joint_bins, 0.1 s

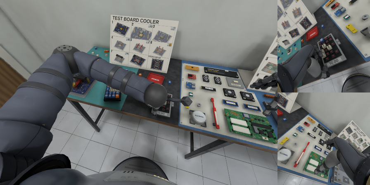R joints 82 94 -59 135 -102 82 -129, 399 -369 1038, 1 0 -100, 98 -17 1, 96, tips 15 -12 123, 21 106 124, 4 106 125, -13 107 122, -28 104 102. L joints 89 15 -99 122 55 -91 108, 399 -27 875, -12 -1 -99, -99 3 12, 21, tips 17 -21 107, 17 -71 103, 6 -43 74, -10 -40 66, -21 -39 60. Torso joints 630. Base. Camera 122 13 1335, 61 10 -78, 16 -99 0

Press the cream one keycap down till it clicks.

128 128 128 128 128 128 128 255 128 128 128 128 128 128 128 128 128 128 128 128 128 128 128 129 128 129 128 129 128 128 65 128 128 128 128 128 128 128 128 128 128 128 128 128 128 128 128 128 128 128
